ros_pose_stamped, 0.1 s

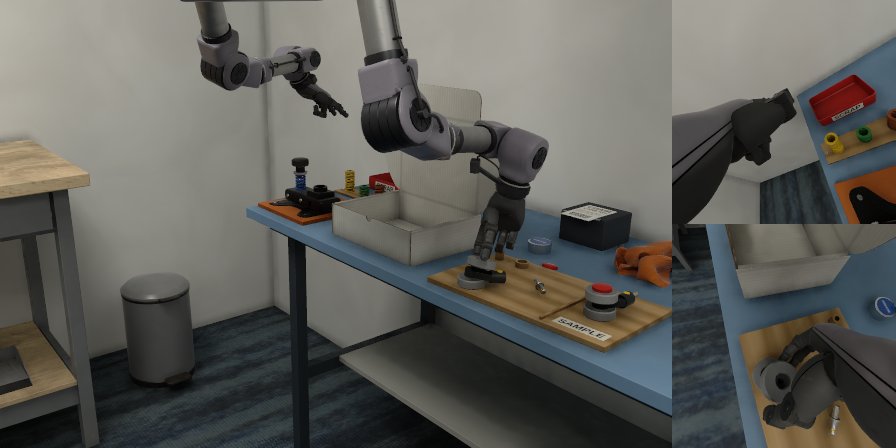R 269 -337 870, -55 -10 -83, 68 53 -51, 61, tips 15 9 124, 24 85 125, 5 84 125, -11 40 66, -27 38 59. L 592 424 1006, 0 0 -100, -100 0 0, 0, tips 55 -91 68, 30 -143 97, 5 -40 64, -20 -145 97, -44 -122 85. Base. Camera -855 -1005 1342, 69 66 -30, 69 -73 -1
right_pose: {position: {x: 0.2688, y: -0.3367, z: 0.8697}, orientation: {x: -0.449, y: -0.845, z: 0.179, w: 0.228}}
right_gripper: {position: 0.0607}
right_thumb: {thumb_x: 0.0147, thumb_y: 0.0090, thumb_z: 0.1241}
right_index: {index_x: 0.0240, index_y: 0.0850, index_z: 0.1253}
right_middle: {middle_x: 0.0050, middle_y: 0.0844, middle_z: 0.1247}
right_ring: {ring_x: -0.0113, ring_y: 0.0404, ring_z: 0.0656}
right_little: {little_x: -0.0271, little_y: 0.0377, little_z: 0.0591}
left_pose: {position: {x: 0.5923, y: 0.4244, z: 1.0062}, orientation: {x: 0.707, y: -0.707, z: 0.000, w: 0.000}}
left_gripper: {position: 0.0000}
left_thumb: {thumb_x: 0.0549, thumb_y: -0.0910, thumb_z: 0.0678}
left_index: {index_x: 0.0303, index_y: -0.1432, index_z: 0.0975}
left_middle: {middle_x: 0.0050, middle_y: -0.0403, middle_z: 0.0640}
left_ring: {ring_x: -0.0201, ring_y: -0.1447, ring_z: 0.0974}
left_little: {little_x: -0.0442, little_y: -0.1216, little_z: 0.0852}
base: {forward: 0.0000, left: 0.0000, turn_left: 0.000}

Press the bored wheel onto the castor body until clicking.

right_pose: {position: {x: 0.2693, y: -0.3362, z: 0.8698}, orientation: {x: -0.449, y: -0.846, z: 0.177, w: 0.226}}
right_gripper: {position: 0.0608}
right_thumb: {thumb_x: 0.0148, thumb_y: 0.0093, thumb_z: 0.1241}
right_index: {index_x: 0.0235, index_y: 0.0854, index_z: 0.1253}
right_middle: {middle_x: 0.0050, middle_y: 0.0843, middle_z: 0.1247}
right_ring: {ring_x: -0.0116, ring_y: 0.0408, ring_z: 0.0653}
right_little: {little_x: -0.0271, little_y: 0.0377, little_z: 0.0588}
left_pose: {position: {x: 0.5926, y: 0.4244, z: 1.0064}, orientation: {x: 0.707, y: -0.707, z: 0.000, w: 0.000}}
left_thumb: {thumb_x: 0.0549, thumb_y: -0.0908, thumb_z: 0.0679}
left_index: {index_x: 0.0304, index_y: -0.1435, index_z: 0.0959}
left_middle: {middle_x: 0.0050, middle_y: -0.0407, middle_z: 0.0642}
left_ring: {ring_x: -0.0205, ring_y: -0.1448, ring_z: 0.0973}
left_little: {little_x: -0.0444, little_y: -0.1216, little_z: 0.0851}
base: {forward: -0.0002, left: 0.0001, turn_left: 0.000}
